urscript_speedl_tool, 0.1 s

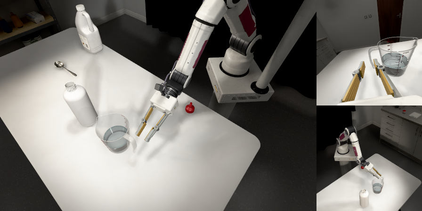R -60 588 335, -53 31 -79, -83 0 56, 32. Camera 691, -1 78 63, 100 1 0

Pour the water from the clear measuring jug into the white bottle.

speedl(in_tool([0.008, 0.008, 0.119, 0.00, 0.00, 0.00]), a=5)
rq_move(199)
